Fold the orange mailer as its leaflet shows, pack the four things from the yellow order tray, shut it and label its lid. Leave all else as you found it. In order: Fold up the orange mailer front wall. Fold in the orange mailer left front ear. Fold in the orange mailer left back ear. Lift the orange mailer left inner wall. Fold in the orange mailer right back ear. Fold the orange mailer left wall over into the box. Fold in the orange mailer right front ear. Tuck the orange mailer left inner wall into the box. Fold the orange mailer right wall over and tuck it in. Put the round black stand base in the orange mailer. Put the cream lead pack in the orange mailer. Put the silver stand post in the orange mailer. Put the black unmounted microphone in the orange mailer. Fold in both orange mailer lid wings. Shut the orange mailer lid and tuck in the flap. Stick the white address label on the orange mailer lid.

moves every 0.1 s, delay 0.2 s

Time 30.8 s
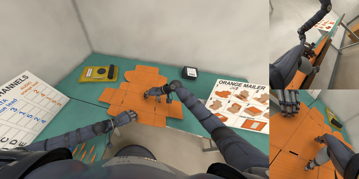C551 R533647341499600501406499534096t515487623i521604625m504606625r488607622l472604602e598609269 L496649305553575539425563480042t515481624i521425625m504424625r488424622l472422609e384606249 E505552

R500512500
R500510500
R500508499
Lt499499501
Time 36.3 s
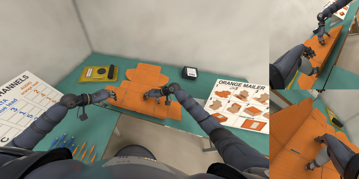C551 R532651342498600502406497534096t515490623i521604625m504607625r488607622l472604602e597610268 L462623323530593520423536448043t515482625i521424625m504424625r488424622l472422609e379601242 E505552

Rt500503500
hold
Rt500503501
hold
Rt500504501
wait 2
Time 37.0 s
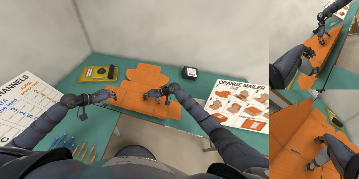C551 R532651342498600502406497534096t515489623i521604625m504607625r488607622l472604602e597610268 L462623323530593520423536448043t515482625i521424625m504424625r488424622l472422609e379601242 E505552

hold
Rm500492502
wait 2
L493518500501503498500
L487535501502505497500
L491535507501504498500
L501527514
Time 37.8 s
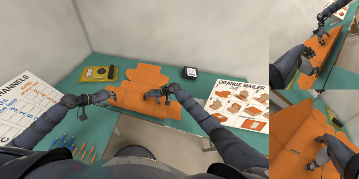C551 R532651342498600502406497534096t515490623i521604625m504607625r488607622l472604602e597610268 L459628323532593520422538451043t515482625i521424625m504424625r488423622l472421609e378600239 E505552

L506523517
L506519518500501501500
L507506520499504503500
L509492522497507506500
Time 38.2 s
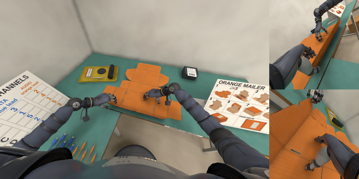C551 R532651342498600502406497534096t515490622i521604625m504606625r488607622l472604602e597610268 L460640329534592520421539453043t515482625i521424625m504424625r488423622l472421609e383605244 E505552

L511488520496510508500
L513489516495512510500
L516490513495512510500
L518491510496512510500
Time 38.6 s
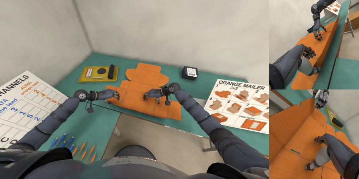C551 R532651342498600502406497534096t515490622i521604625m504606625r488607622l472604602e597610268 L464638337527596512412529462045t515484625i521424625m504424625r488423622l472421609e387606261 E505552

L520493507497513511500
L522495504498513511500t500496499
L525496500499514508500
L527497496499515505500t501495499
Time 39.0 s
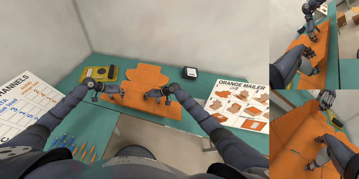C551 R533651342498600502406497534096t515490622i521604625m504606625r488607622l472604602e597610268 L471634340512599503403512479047t515486625i521424625m504424625r488423622l472421609e395605278 E505552

L528500490499513502500
L526498487500509501500t501497500i500498500m500498500r500498500l500498500
L516478491500505500500
L505460501500501499500t501497500i500499500m500499500r500499500l500499500
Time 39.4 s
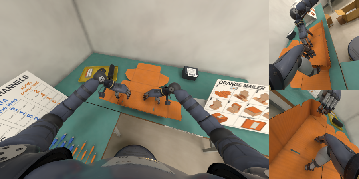C551 R532651342498600502406497534096t515490622i521604625m504606625r488607622l472604602e597610268 L482634337505600500400505499045t515484624i521424625m504424625r488423622l472421609e403605285 E505552

L494469522501494495500
Rm501492501 L486487540501489490500t500498500r500502500l501502500
L483496549502487487500t500501500i500501500m500502500
L483498550502487487500t500501500m500501500r500502500l500502500
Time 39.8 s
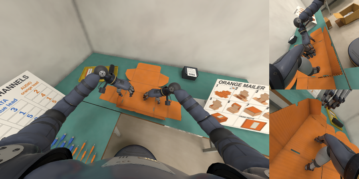C551 R532651342498600502406497534096t515490622i521604625m504607625r488607622l472604602e597610268 L483621341510599502401510496044t515481624i521423625m504423626r488422622l472420609e403602289 E505552

L484498549502487487500t500496500i500503500m500501500l500501500
L484497548503486487500t500499500m500502500r500502500l500501500
L485498546503486488500t500496500r500501500l500501500
L486501542502487488500t500501500r500501500
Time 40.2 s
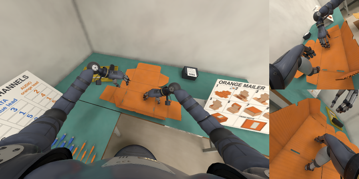C551 R532651342498600502406497534096t515490622i521604625m504606625r488607622l472604602e597610268 L477619363529595508407530477041t515480624i521425625m504424625r488424622l472422609e405603290 E505552

L489506534502487487500l500501500
L492511526501487487500i500501500m500501500r500501500l500501500
L493514521500487487500
L493513521500487487500l500501500
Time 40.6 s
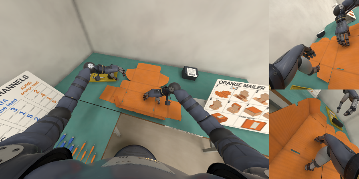C551 R532651342498600502406497534096t515490622i521604625m504606625r488607622l472604602e597610268 L472620380545588518421548461039t515480624i521426625m504426625r488425622l472423609e410606290 E505552

Rm500492501 L493513522501487488500t500499500
L494513522501487488500t499500500i500501500r500501500l500501500
Rm500493502 L494513521500487487500t500499500m500501500
Rm500493502 L494513521500487487500
